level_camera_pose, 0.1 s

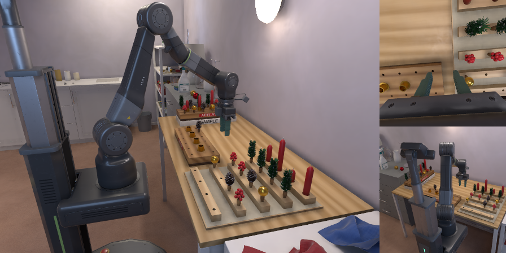R 152 385 983, 0 100 0, 23 1 -97, 46. Base. Camera 550, 0 35 94, 100 1 0
R538596496500600500523501403046 B500500500

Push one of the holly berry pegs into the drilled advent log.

R542598484500600500523500403046
